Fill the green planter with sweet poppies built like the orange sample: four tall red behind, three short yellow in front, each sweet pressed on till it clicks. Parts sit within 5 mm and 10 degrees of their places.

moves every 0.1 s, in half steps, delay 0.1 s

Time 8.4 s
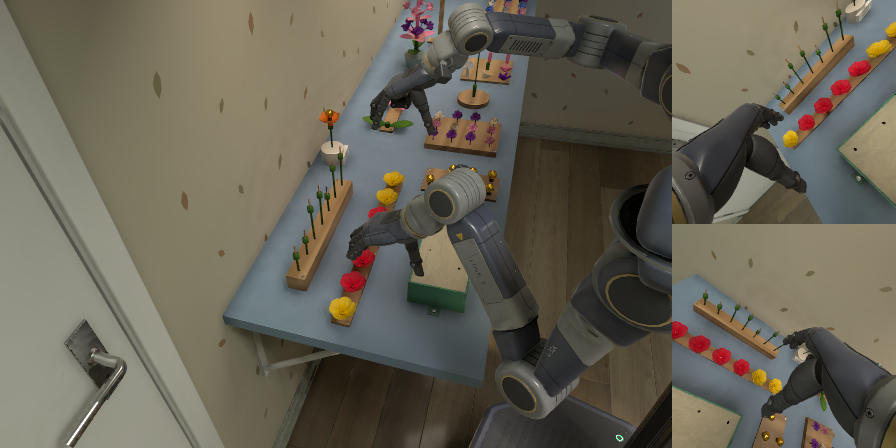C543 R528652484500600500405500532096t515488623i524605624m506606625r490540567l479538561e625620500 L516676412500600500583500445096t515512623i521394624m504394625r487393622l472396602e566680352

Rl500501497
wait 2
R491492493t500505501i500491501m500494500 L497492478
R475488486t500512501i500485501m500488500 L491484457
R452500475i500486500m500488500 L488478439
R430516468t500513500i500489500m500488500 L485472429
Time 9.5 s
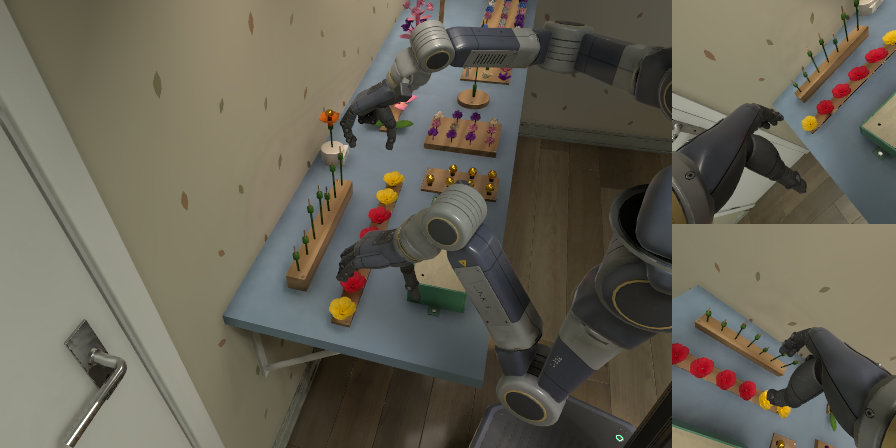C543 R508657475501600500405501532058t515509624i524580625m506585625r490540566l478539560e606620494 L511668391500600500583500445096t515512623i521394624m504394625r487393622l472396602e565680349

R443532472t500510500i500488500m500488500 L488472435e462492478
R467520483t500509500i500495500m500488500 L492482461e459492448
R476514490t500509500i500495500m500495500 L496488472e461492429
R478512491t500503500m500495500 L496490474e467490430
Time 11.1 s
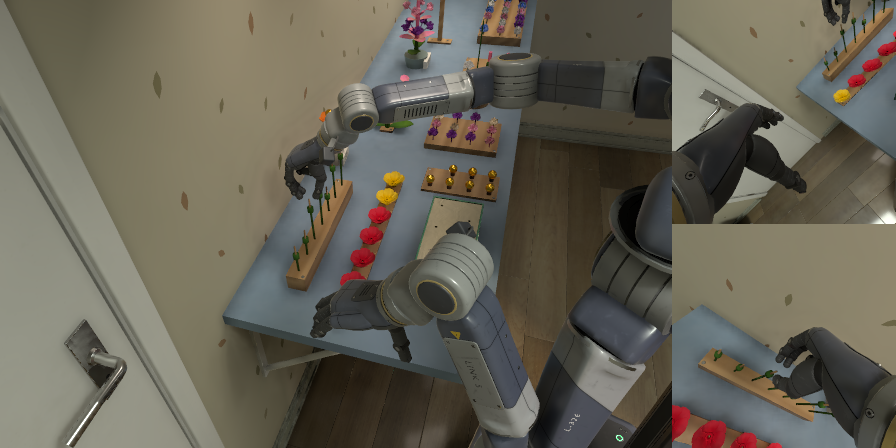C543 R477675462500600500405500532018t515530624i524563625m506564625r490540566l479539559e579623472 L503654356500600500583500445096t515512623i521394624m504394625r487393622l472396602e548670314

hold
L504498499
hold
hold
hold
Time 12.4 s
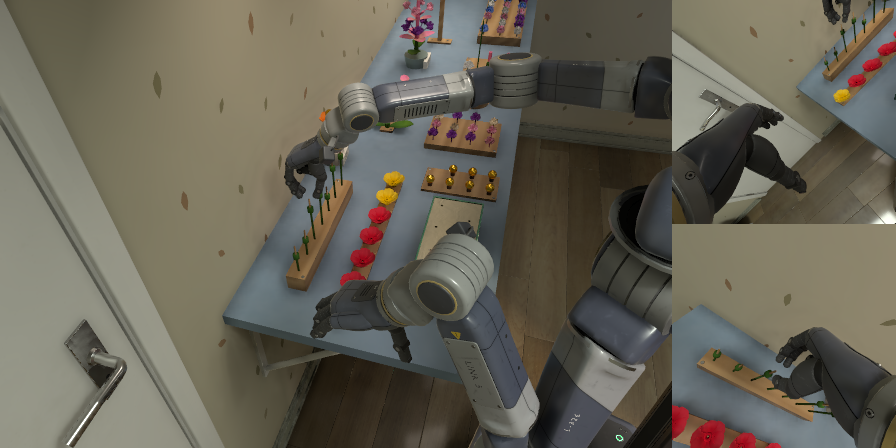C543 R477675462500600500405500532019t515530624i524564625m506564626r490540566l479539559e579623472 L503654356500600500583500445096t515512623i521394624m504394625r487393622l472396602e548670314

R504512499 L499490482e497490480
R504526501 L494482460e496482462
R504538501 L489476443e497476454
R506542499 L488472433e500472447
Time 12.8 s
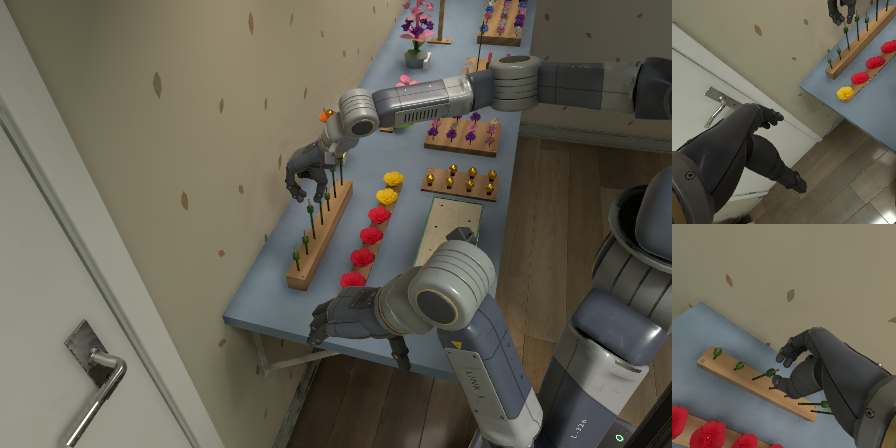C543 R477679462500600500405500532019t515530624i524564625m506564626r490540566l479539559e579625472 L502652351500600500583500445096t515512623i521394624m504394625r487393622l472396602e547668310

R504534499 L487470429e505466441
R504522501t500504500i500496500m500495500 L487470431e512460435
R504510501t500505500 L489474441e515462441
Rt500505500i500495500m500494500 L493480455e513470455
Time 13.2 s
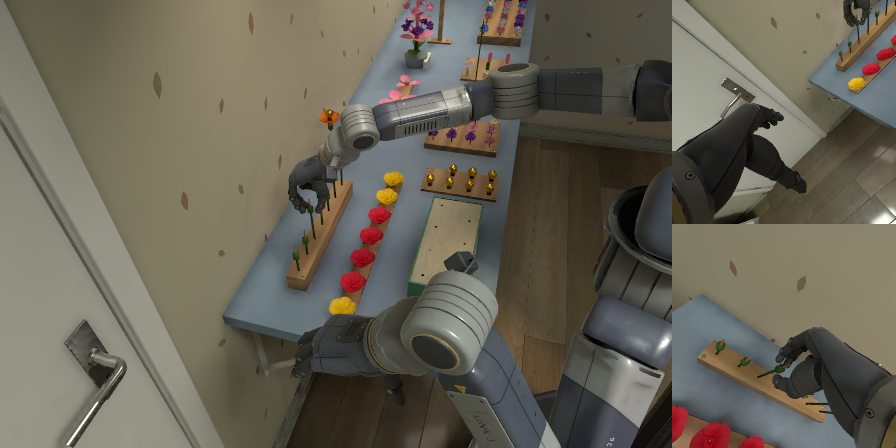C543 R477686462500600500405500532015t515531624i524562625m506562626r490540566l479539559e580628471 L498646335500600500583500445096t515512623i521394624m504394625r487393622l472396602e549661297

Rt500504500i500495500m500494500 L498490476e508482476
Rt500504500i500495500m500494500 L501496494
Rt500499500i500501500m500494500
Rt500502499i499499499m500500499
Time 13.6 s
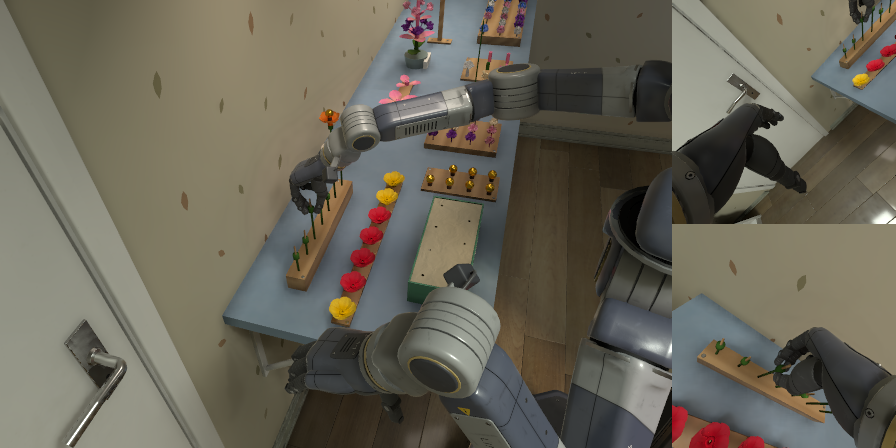C543 R477686462500600500405500532007t515534625i524558626m506555626r490540566l479539559e580628471 L497644330500600500583500445096t515512623i521394624m504394625r487393622l472396602e551657291

Rr500500499l500500499
hold
R504488499i500499500
R504472501
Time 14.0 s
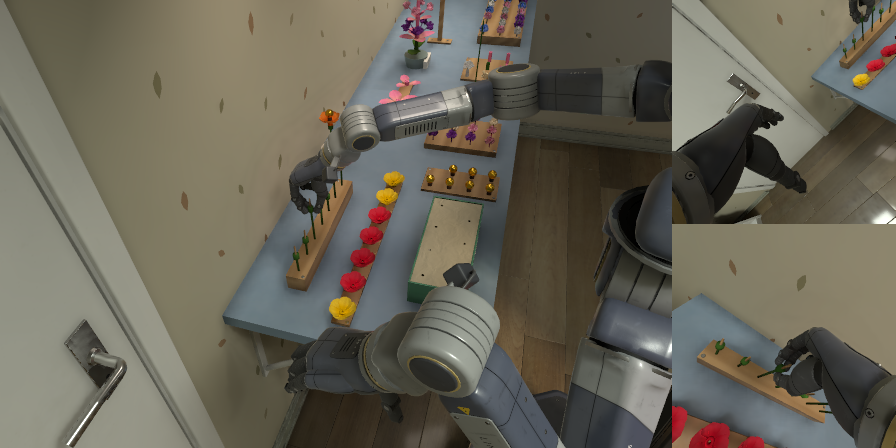C543 R477686462500600500405500532007t515535624i523558625m506556625r490540565l478539559e580628471 L497644330500600500583500445096t515512623i521394624m504394625r487393622l472396602e551657291

R502454502r500501499
R502440500
R513442494
R530452483
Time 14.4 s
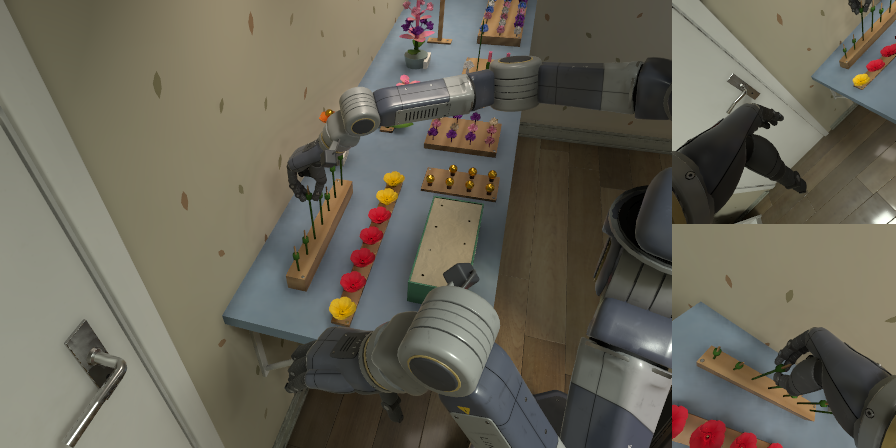C543 R477677463500600500405500532008t515535624i524559626m506556625r490541564l478539559e580625472 L497644331500600500583500445096t515512623i521394624m504394625r487393622l472396602e551657291

R552464470e523486533
R574472454
R589480446
R592486443
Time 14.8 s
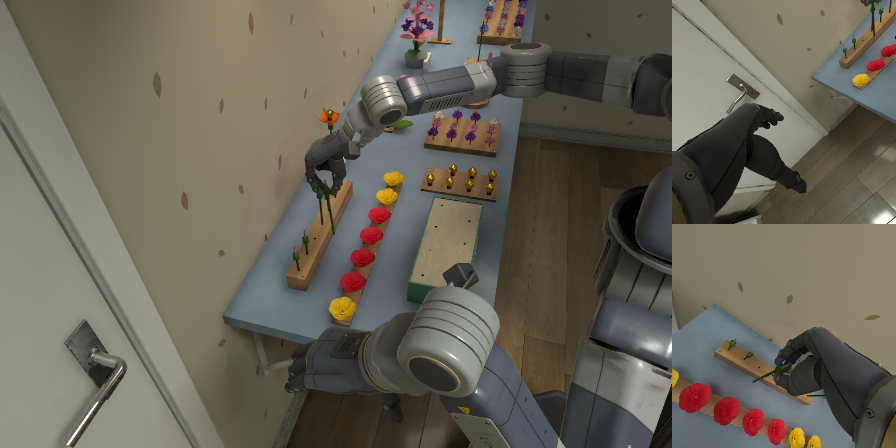C543 R490668454499600500405499532007t515535624i524559626m506556625r490541564l478539559e585622480 L497644331500600500583500445096t515512623i521394624m504394625r487393622l472396602e551657291

R592490441e530506524
R594494441e525500520
R594498441e523506515
R594502441e518512509
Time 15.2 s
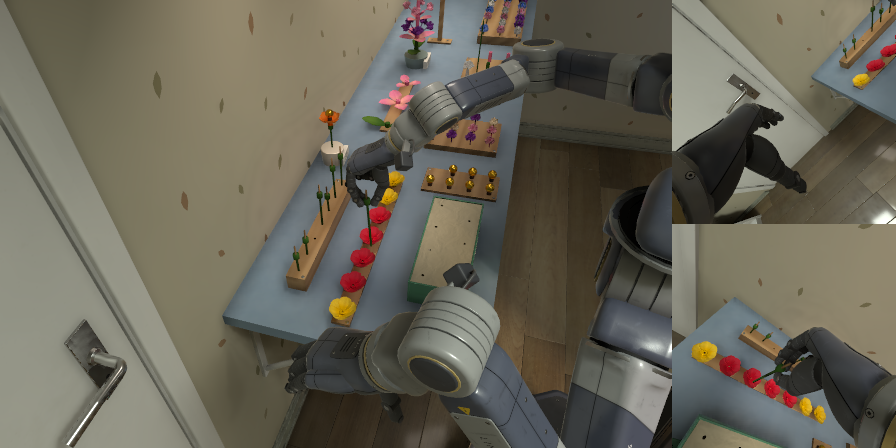C543 R510666442499600500405499532007t515535624i524559626m506556625r490541564l478539559e593624486 L497644330500600500583500445096t515512623i521394624m504394625r487393622l472396602e551657291

R592506441e510514502
R587510446e506514499
R572510454e502512498
R552510468
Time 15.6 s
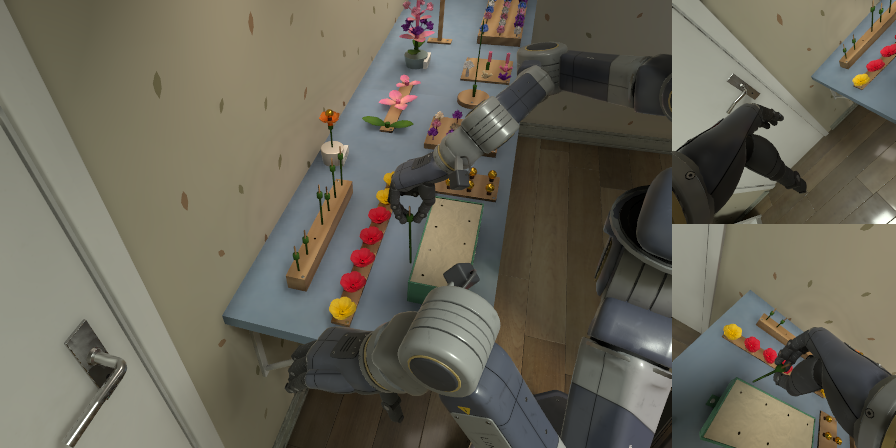C543 R529668430499600500405499532007t515535624i524559626m506556625r490541564l478539559e596626487 L497644331500600500583500445096t515512623i521394624m504394625r487393622l472396602e551657291

R529506481
R513502492
hold
hold
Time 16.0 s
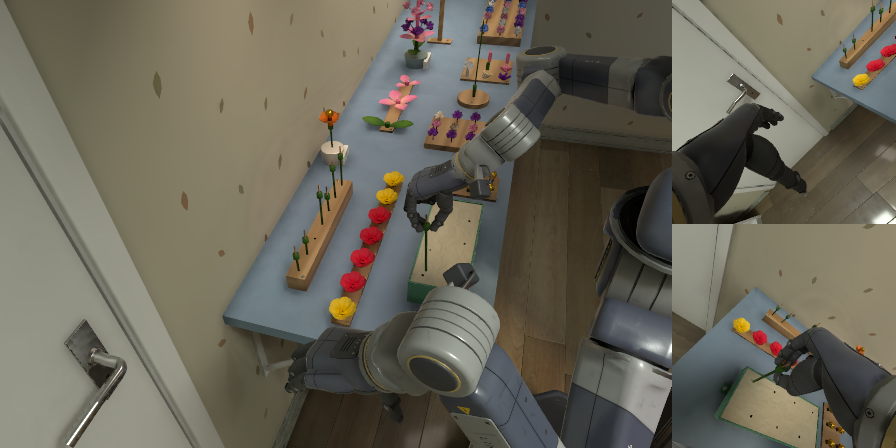C543 R534669426500600500405500532007t515535624i524559626m506556625r490541564l478539559e596628487 L497644331500600500583500445096t515512623i521394624m504394625r487393622l472396602e551657291

hold
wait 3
R496504501
R492510501
R494510501
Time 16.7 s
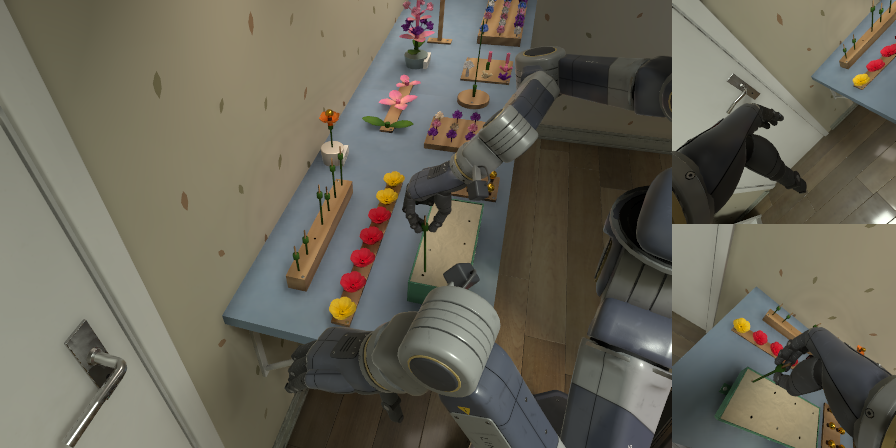C543 R533670426500600500405500532007t515535624i524559626m506556625r490541564l478539559e596628487 L497644331500600500583500445096t515512623i521394624m504394625r487393622l472396602e551657291

R500508500
R502508502
R504506501
R504504501
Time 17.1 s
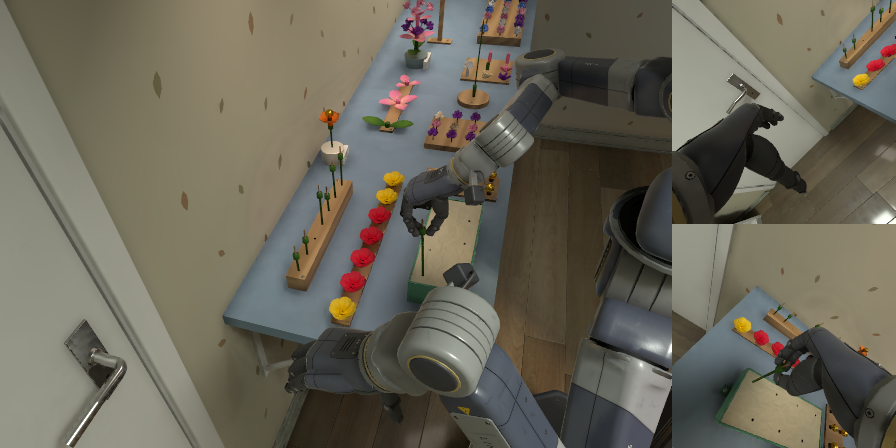C543 R532672426500600500405500532007t515535624i524559626m506556625r490541564l478539559e596630486 L497644331500600500583500445096t515512623i521394624m504394625r487393622l472396602e551657291

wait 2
R502498500
R502500500
R506508501
R510518500
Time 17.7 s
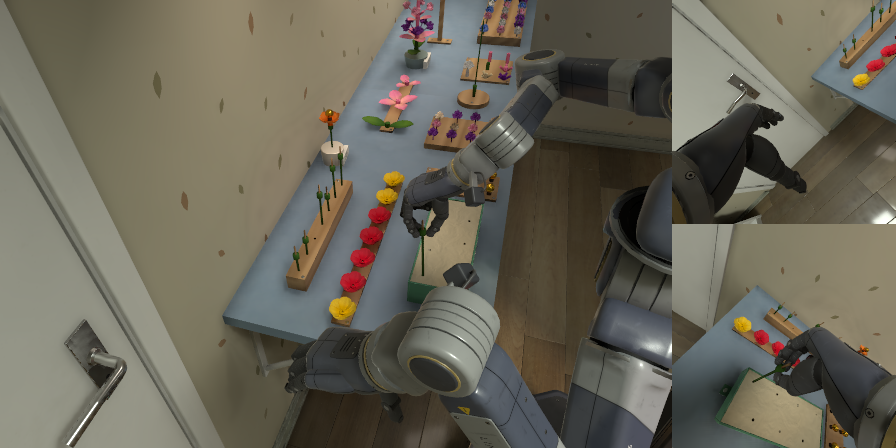C543 R533672426500600500405500532007t515535624i524559626m506556625r490541564l478539559e596630486 L497644331500600500583500445096t515512623i521394624m504394625r487393622l472396602e551657291

R510528500
R510534500e508510501
R508528501
R504518501t501501500
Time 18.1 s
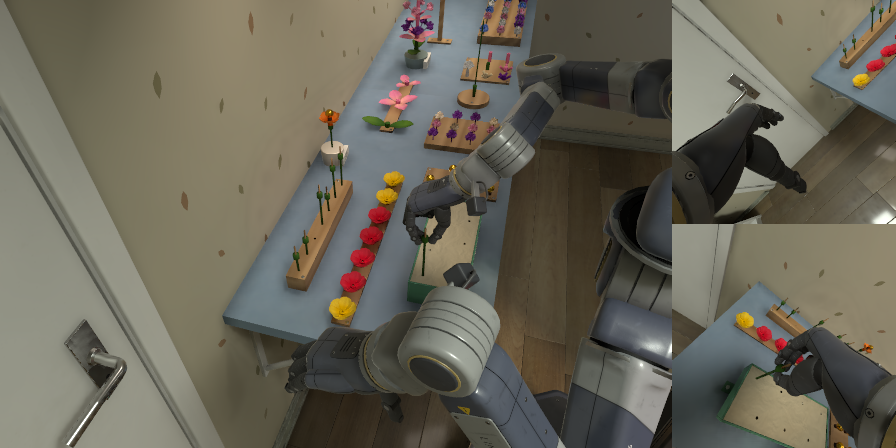C543 R534678426500600500405500532007t515535624i524559626m506556625r490541564l478539559e598633486 L497644331500600500583500445096t515512623i521394624m504394625r487393622l472396602e551657291

R502508502t500501500i500499500
Rt500499500i500501500m500501500
Rt500498500i500503500m500503500
Rt500496500i500504500m500504500
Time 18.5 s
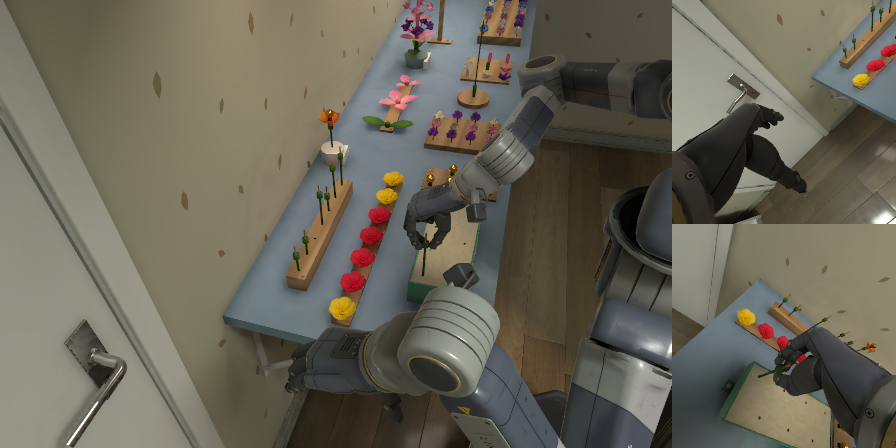C543 R534681426500600500405500532008t515534625i524559626m506556625r490541564l478539559e599634486 L497644331500600500583500445096t515512623i521394624m504394625r487393622l472396602e551657291

Rt500495500i500505500m500506500
Rt500497500m500506500r500500501
Rm500504500l500500501
hold
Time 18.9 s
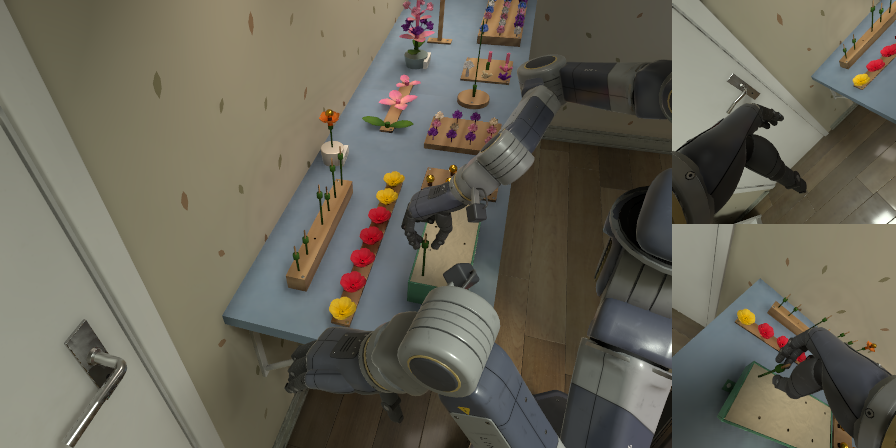C543 R534681426500600500405500532018t515530624i524564626m506562625r490541564l478539559e599634486 L497644331500600500583500445096t515512623i521394624m504394625r487393622l472396602e551657291

Rr500500501
Rl501500500
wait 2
R502480500
R502460500
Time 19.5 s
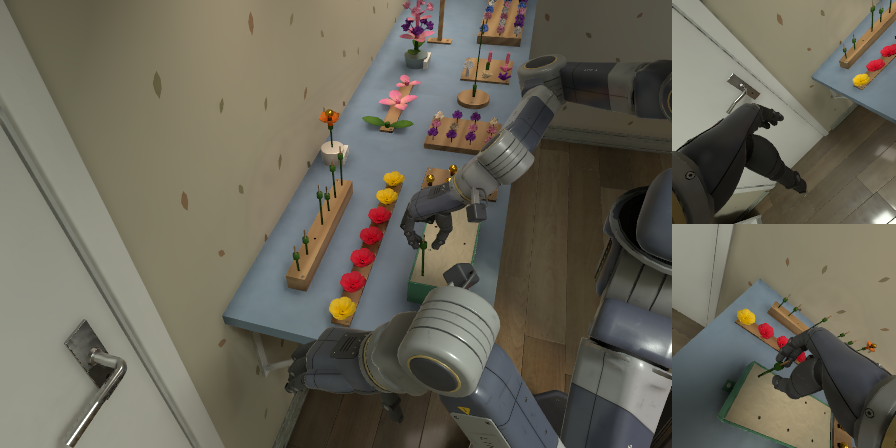C543 R534681426500600500405500532020t515529624i524565626m506564625r490541566l479539559e599634486 L497644331500600500583500445096t515512623i521394624m504394625r487393622l472396602e551657291

R502448500
R499448504e490472504
R483458519
R463474536
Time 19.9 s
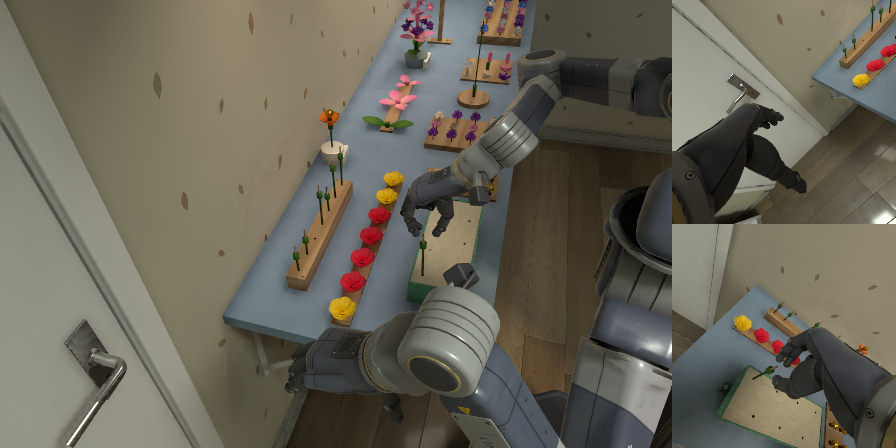C543 R534671427500600500405500532020t515529624i524565626m506564625r490541566l479539559e597629487 L497644330500600500583500445096t515512623i521394624m504394625r487393622l472396602e551657291

R442488558
R426496570e507488509
R423504575e501488504
R423508575e496490501
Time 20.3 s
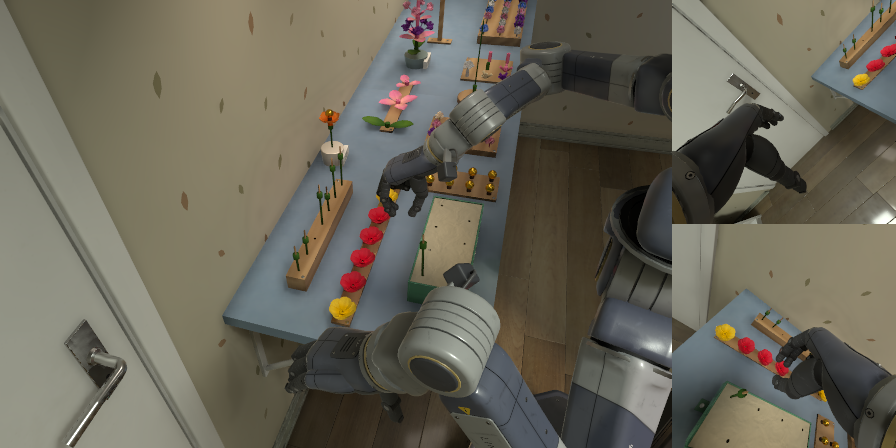C543 R521667438501600500405500532020t515529624i524565626m506564625r490541566l479539559e598626489 L497644331500600500583500445096t515512623i521394624m504394625r487393622l472396602e551657291

R423510575
R420512573
R422516573
R422518573e468494479
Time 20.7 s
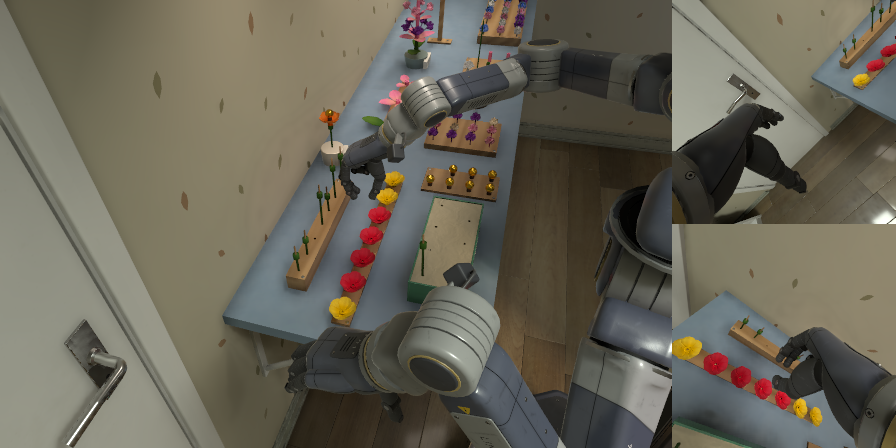C543 R503670454501600500405501532020t515529624i524565626m506564625r490541566l479539559e596625487 L497644331500600500583500445096t515512623i521394624m504394625r487393622l472396602e551657291

R426520570e463492473
R433518563
R451514548
R468510531
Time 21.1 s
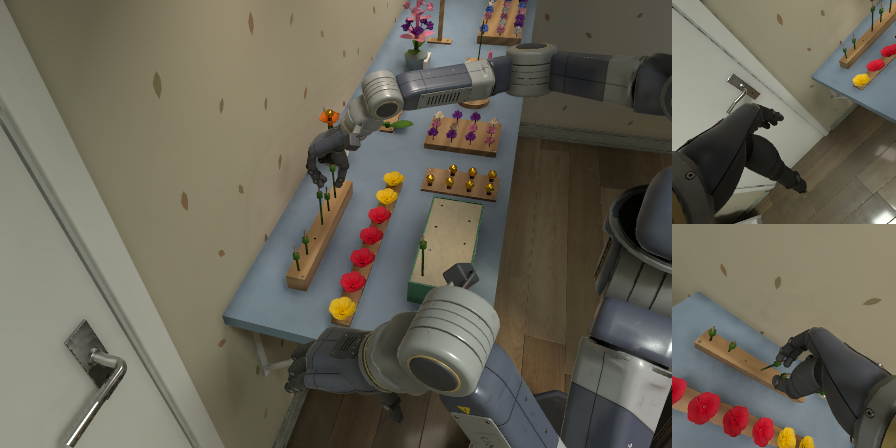C543 R487674470501600500405501532020t515529624i524565626m506564625r490541566l479539559e588624482 L497644331500600500583500445096t515512623i521394624m504394625r487393622l472396602e551657291

R486506514
hold
hold
hold
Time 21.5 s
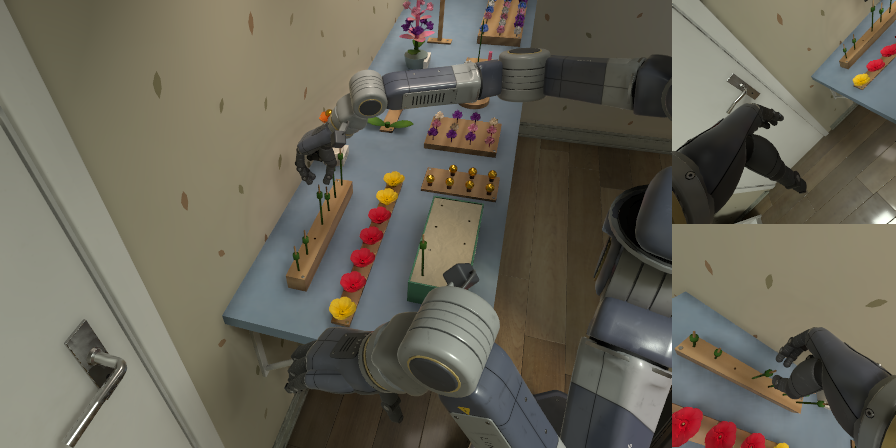C543 R482675474500600500405501532020t515529624i524565626m506564625r490541566l479539559e585624479 L497644331500600500583500445096t515512623i521394624m504394625r487393622l472396602e551657291

hold
hold
R502512500
R504526499
R504536499
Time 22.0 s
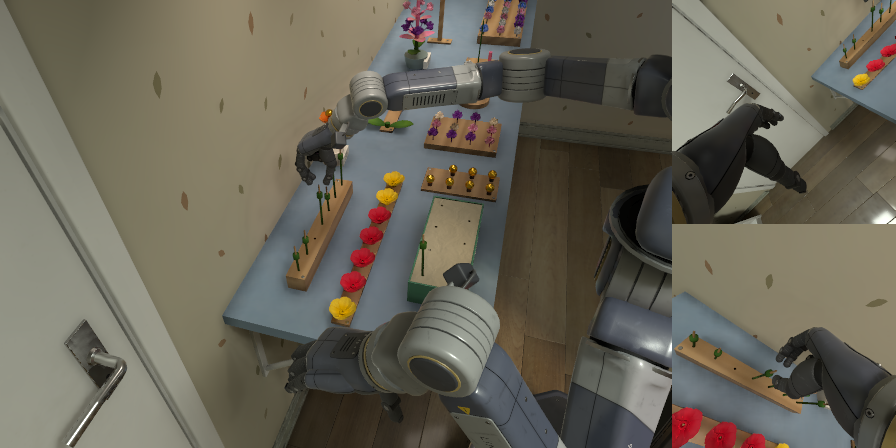C543 R482676474500600500405500532020t515529624i524565626m506564625r490541566l479539559e585625478 L497644331500600500583500445096t515512623i521394624m504394625r487393622l472396602e551657291

R504540501
R504534499
R504522501
R502510502
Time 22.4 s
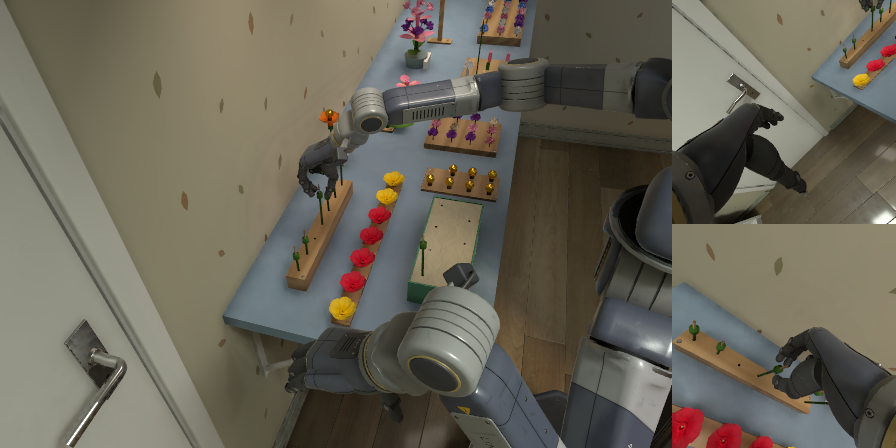C543 R482685474500600500405500532020t515529624i524565626m506564625r490541566l479539559e585629477 L497644331500600500583500445096t515512623i521394624m504394625r487393622l472396602e551657291

hold
hold
R504498499t500505500i500495500m500496500
Ri500494500m500495500
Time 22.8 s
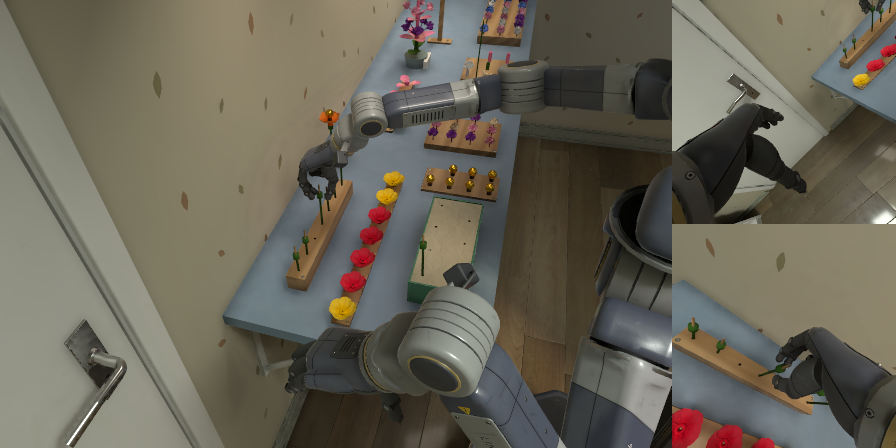C543 R482686474500600500405500532020t515529624i524565626m506564625r490541566l479539559e585630477 L497644331500600500583500445096t515512623i521394624m504394625r487393622l472396602e551657291

Rt500505500i500494500m500495500
Rt500505500i500493500m500495500
Rt500505500i500494500m500495500
Rt500500499i500499499m500495500
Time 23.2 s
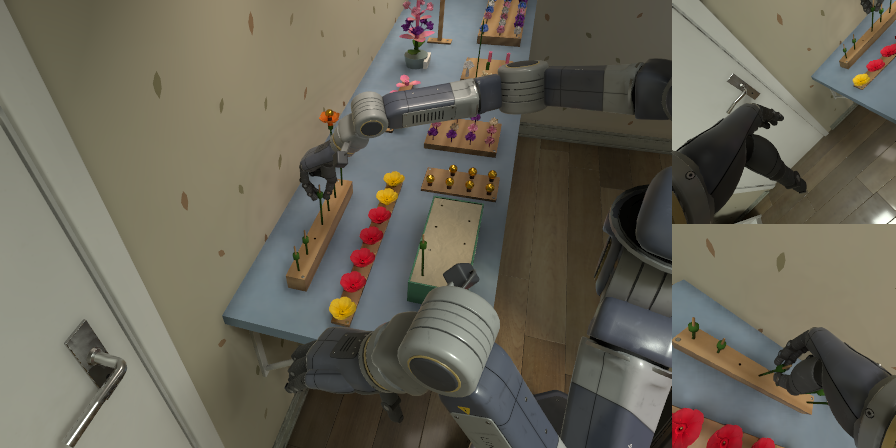C543 R482686474500600500405500532008t515535625i524558626m506558625r490541566l479539559e585630477 L497644331500600500583500445096t515512623i521394624m504394625r487393622l472396602e551657291

Rt500502499i499497499m500500499
Rr500500499
Rl500500499
hold
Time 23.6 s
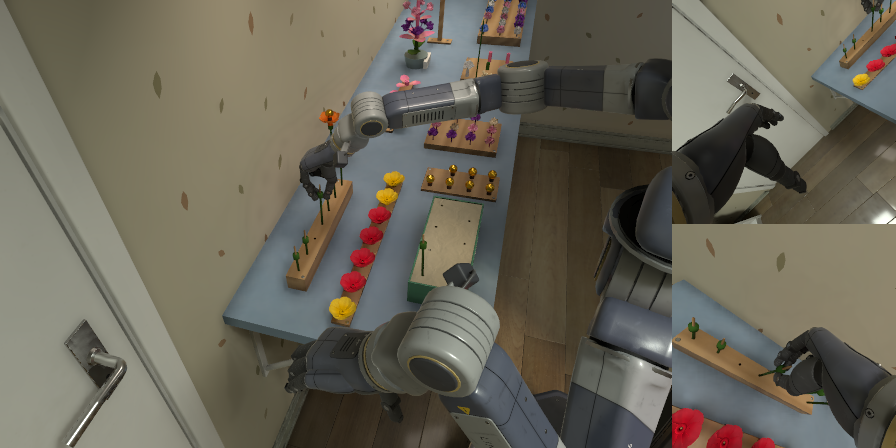C543 R482686474500600500405500532007t515534625i524556626m506557625r490541565l479539559e585630477 L497644331500600500583500445096t515512623i521394624m504394625r487393622l472396602e551657291

hold
R502482500e496486503
R502462500e497476507
R504446501
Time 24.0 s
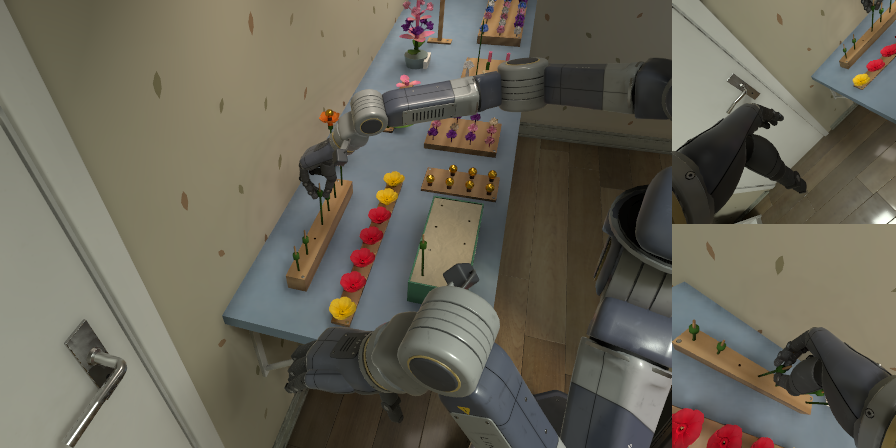C543 R482684474500600500405500532007t514534625i524556626m506558625r490541565l479539558e585628477 L497644331500600500583500445096t515512623i521394624m504394625r487393622l472396602e551657291

R506438499
R519446491
R538458482
R564468470e538494537
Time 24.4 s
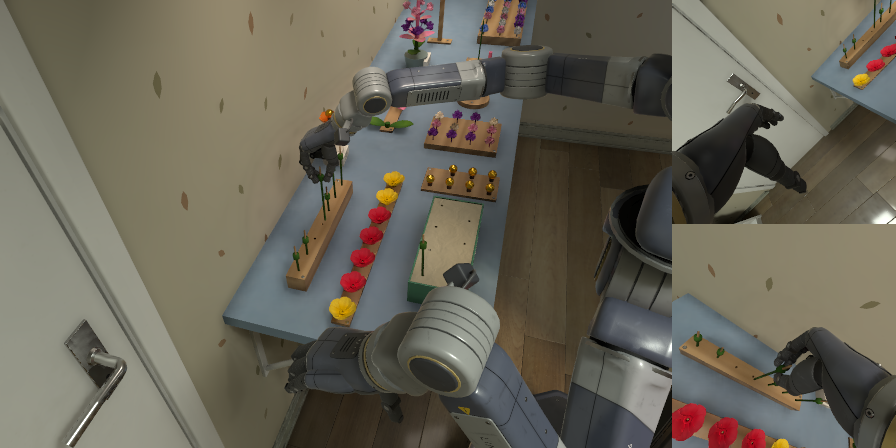C543 R485672472500600500405500532007t514534625i524556626m506558625r490541565l479539558e586623480 L497644330500600500583500445096t515512623i521394624m504394625r487393622l472396602e551657291

R585474458e551496543
R594482453e553500538
R596488451
R596494451
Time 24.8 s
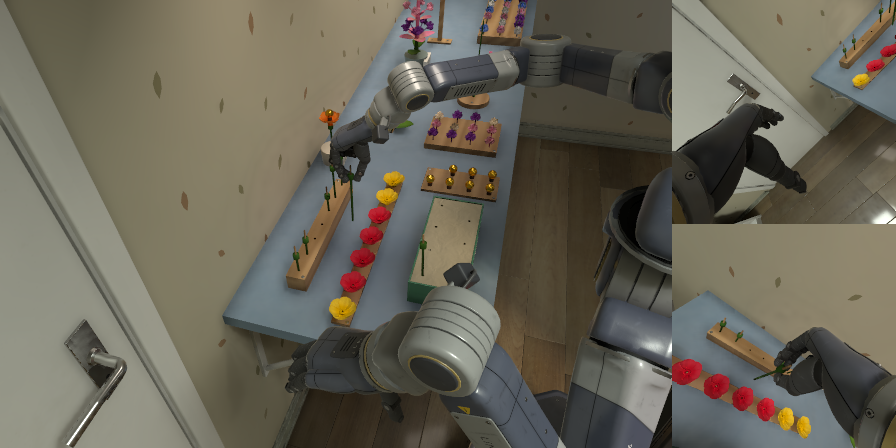C543 R502667463499600500405499532007t514534625i524556626m506558625r490541565l479539558e597623489 L497644331500600500583500445096t515512623i521394624m504394625r487393622l472396602e551657291

R596496451e544512520
R596500451e541508518
R596504451e539510514
R592506453e534514509
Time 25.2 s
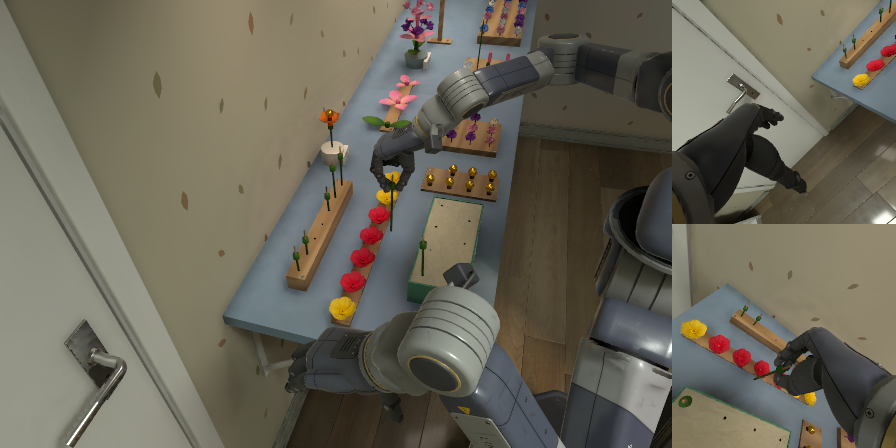C543 R523666452499600500405499532007t514534625i524556626m506558625r490541565l479539558e608625494 L497644331500600500583500445096t515512623i521394624m504394625r487393622l472396602e551657291

R583510459e527514506
R562510468e519512503
R541508477e510508500
R521506489
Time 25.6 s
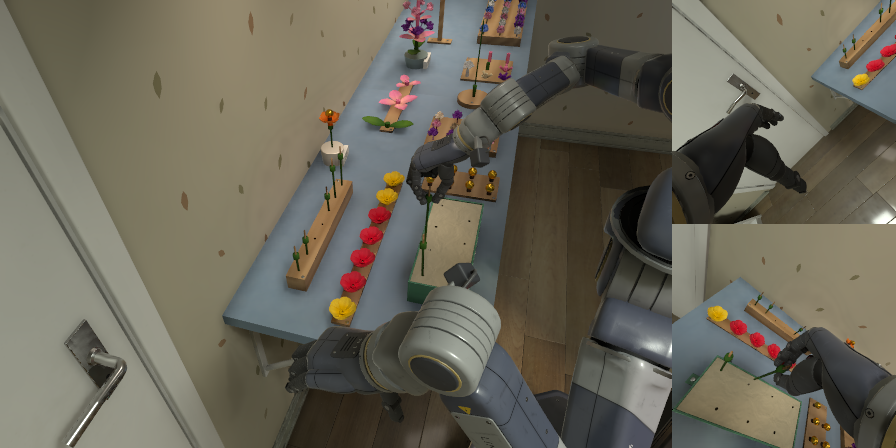C543 R539668444499600500405499532007t514534625i524556626m506558625r490541565l479539558e614628496 L497644331500600500583500445096t515512623i521394624m504394625r487393622l472396602e551657291

hold
hold
R502498500
hold
hold
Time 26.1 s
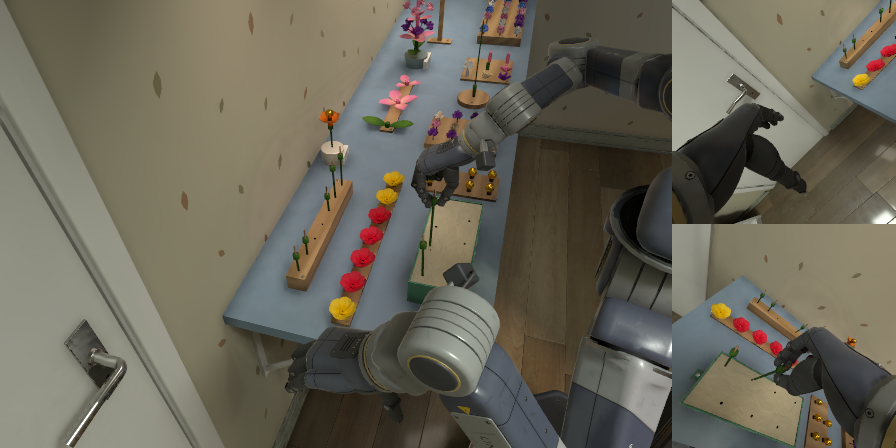C543 R540669444500600500405500532007t514534625i524556626m506558625r490541565l479539558e615629496 L497644331500600500583500445096t515512623i521394624m504394625r487393622l472396602e551657291

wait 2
R502504500
R504508497
R504508497
R502506500
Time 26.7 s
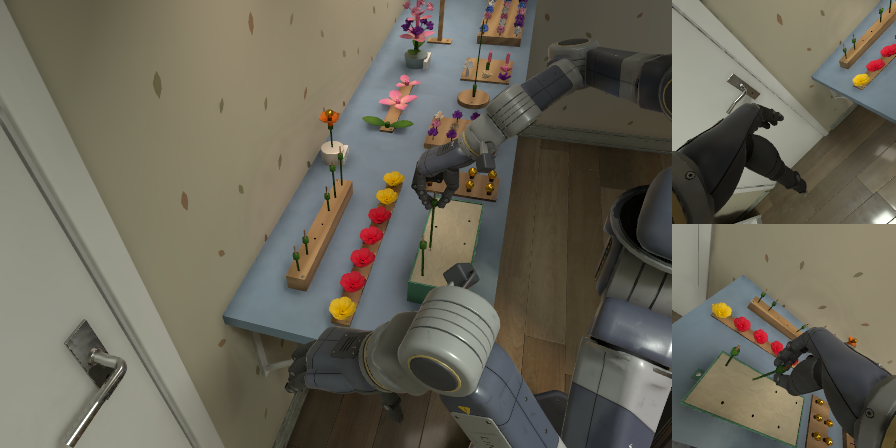C543 R540670443500600500405500532007t514534625i524556626m506558625r490541565l479539558e615629496 L497644331500600500583500445096t515512623i521394624m504394625r487393622l472396602e551657291

R502506502
R502508500
hold
hold
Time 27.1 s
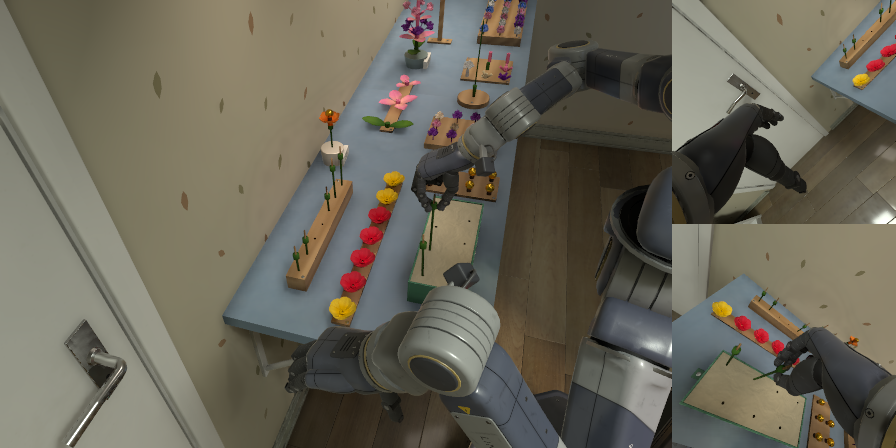C543 R540672443500600500405500532007t514534625i524556626m506558625r490541565l479539558e615630495 L497644331500600500583500445096t515512623i521394624m504394625r487393622l472396602e551657291

hold
R504510501
R504520501
R502528500
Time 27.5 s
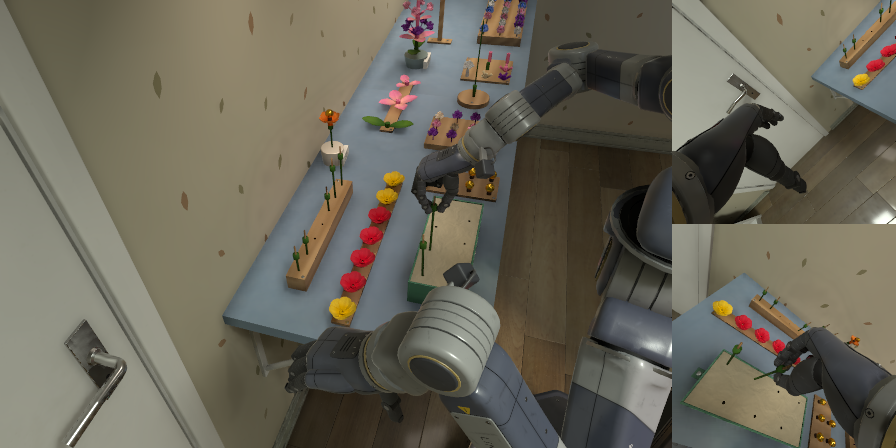C543 R540673443500600500405500532007t514534625i524556626m506558625r490541565l479539558e616631495 L497644331500600500583500445096t515512623i521394624m504394625r487393622l472396602e551657291

R502532500
R502528500e504508499
R502518502i500499499
R504508501t500501500i500499500
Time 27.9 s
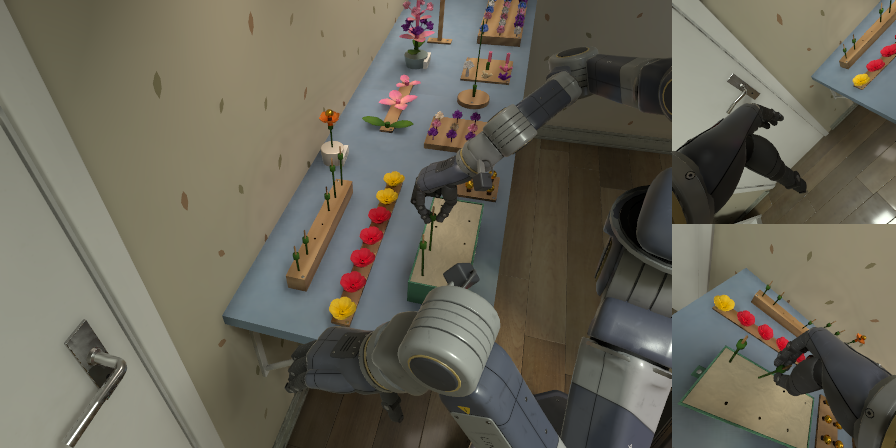C543 R540680443500600500405500532007t514534625i524556626m506558625r490541565l479539558e617634495 L497644331500600500583500445096t515512623i521394624m504394625r487393622l472396602e551657291

Rt500499500i500501500m500501500
Rt500498500i500502500m500502500
Rt500496500i500504500m500504500
Rt500495500i500505500m500505500
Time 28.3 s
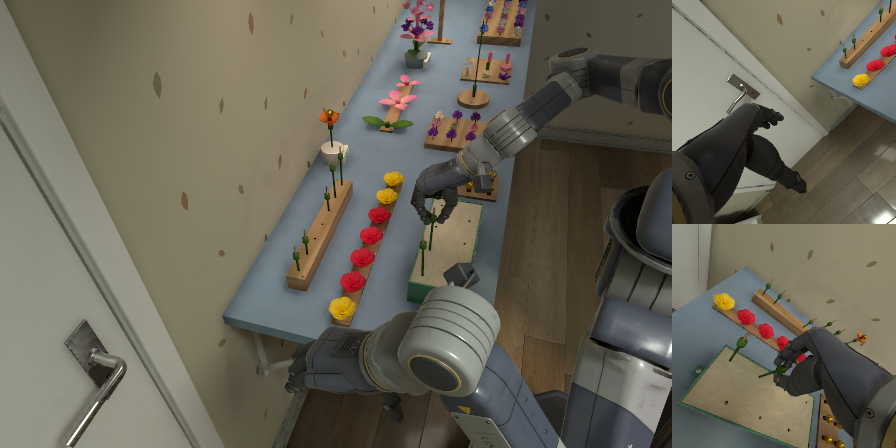C543 R540680443500600500405500532010t514533625i524558626m506559625r490541565l479539558e617634495 L497644331500600500583500445096t515512623i521394624m504394625r487393622l472396602e551657291

Ri499507500r500500501l500500501
Rt501498499
Rt501500500i500502500
hold
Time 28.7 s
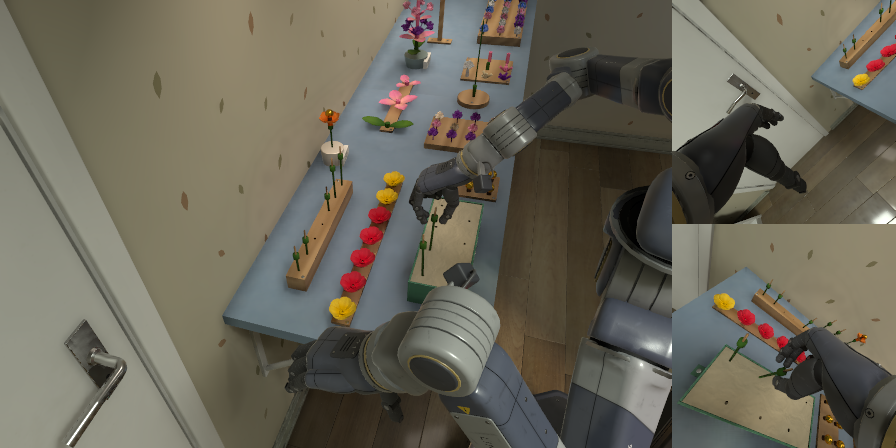C543 R540680443500600500405500532020t515529624i523565626m506564625r490541565l479539559e617634495 L497644331500600500583500445096t515512623i521394624m504394625r487393622l472396602e551657291

Ri500499499
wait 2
R502482500
R502464500
R502452500
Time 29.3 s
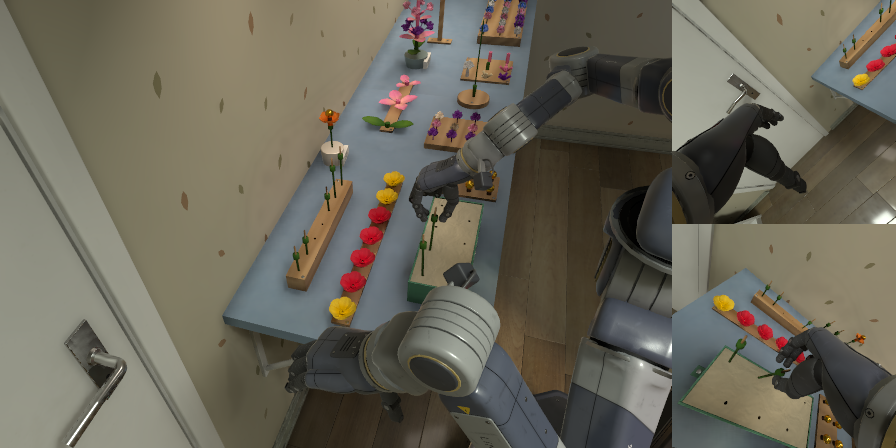C543 R540678443500600500405500532019t515529625i523564625m506564625r490541566l479539559e617634495 L497644331500600500583500445096t515512623i521394624m504394625r487393622l472396602e551657291

R500450502
R488460516
R473472533e497478505
R455484551e501480506
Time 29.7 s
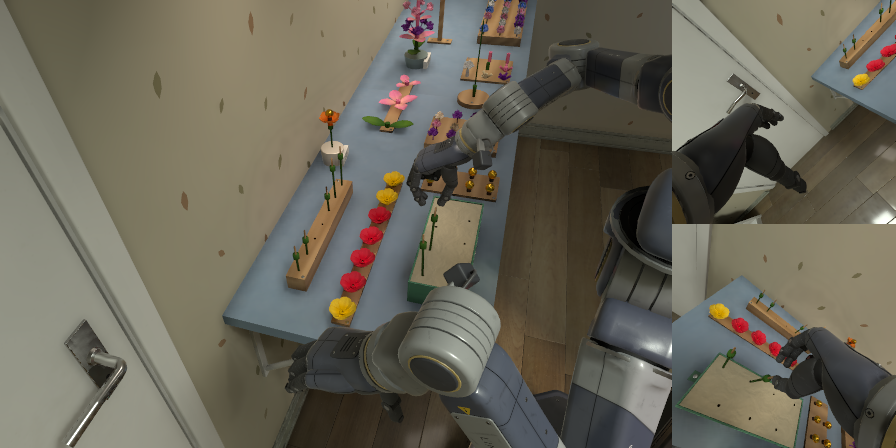C543 R539669444500600500405500532019t515529625i523564625m506564625r490541566l479539559e615630496 L497644331500600500583500445096t515512623i521394624m504394625r487393622l472396602e551657291

R441494566e498488502
R434502573e494490501
R433504575e488492498
R433506575e483496495
